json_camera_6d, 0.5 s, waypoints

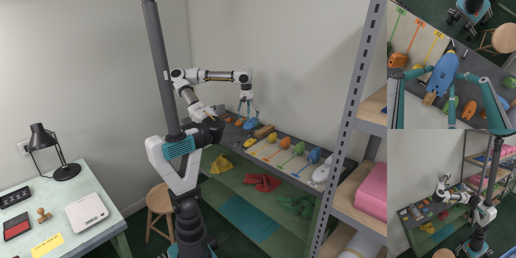R 320 -44 1429, 13 88 45, -62 -28 73, 46, tips 0 -58 200, 11 9 201, -13 9 201. Base. Camera 813, -9 -87 -49
{"arm": {"position": [0.320, -0.044, 1.429], "rotation": [-0.772, 0.376, -0.512, -0.622, -0.282, 0.731], "gripper": 0.046, "thumb": [0.000, -0.058, 0.200], "index": [0.011, 0.009, 0.201], "middle": [-0.013, 0.009, 0.201]}, "base": [0.000, 0.000, 0.000]}

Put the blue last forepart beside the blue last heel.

{"arm": {"position": [0.444, 0.031, 1.275], "rotation": [-0.812, 0.353, -0.465, -0.569, -0.295, 0.768], "gripper": 0.031, "thumb": [0.000, -0.036, 0.199], "index": [0.001, -0.002, 0.196], "middle": [-0.003, -0.005, 0.195]}, "base": [0.000, 0.000, 0.000]}
